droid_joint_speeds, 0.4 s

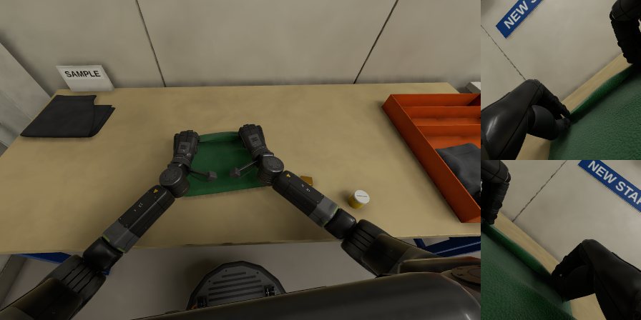R joints 22 21 -42 90 -45 -29 71, 592 -92 35, 73 10 -68, 66 17 73, 0, tips 16 40 122, 22 47 125, 2 46 125, -13 47 122, -28 49 109. L joints 25 22 -47 89 -47 -33 76, 592 82 33, 73 -10 -68, -66 17 -73, 0, tips 15 -34 124, 22 -48 125, 2 -49 127, -13 -47 121, -28 -49 109. Torso joints 304. Base. Head -8 52. Camera 81 -10 586, 58 -9 -81, -14 -99 0

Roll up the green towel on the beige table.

[-0.03, 0.03, -0.01, 0.10, 0.04, -0.05, -0.04, 0.91, -0.011, -0.088, 0.036, 0.009, 0.082, 0.028, -0.006, 0.061, 0.014, 0.000, 0.037, 0.000, -0.002, 0.042, 0.003, -0.01, 0.06, -0.02, 0.11, 0.10, -0.04, -0.07, 0.92, -0.012, 0.097, 0.041, 0.005, -0.085, 0.025, -0.004, -0.061, 0.017, -0.001, -0.039, 0.003, -0.001, -0.038, 0.001, 0.000, 0.000, 0.000, 0.000, 0.00, 0.00]
